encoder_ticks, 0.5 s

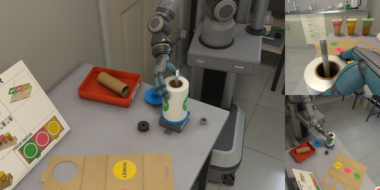R joints 62 20 37 117 81 30 -58, 532 -77 152, 31 68 -67, 92 -40 2, 76, tips 12 -5 104, 17 84 105, 3 82 106. Torso joints 441. Base. Camera 1316 75 831, -71 -23 -66, -29 96 -3
2755,2275,2474,3374,2967,2393,1385,76,12,-5,104,17,84,105,3,82,106,441,0,0,2048

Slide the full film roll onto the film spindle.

2755,2282,2475,3376,2976,2389,1371,61,13,0,106,19,83,106,5,80,106,441,0,0,2048
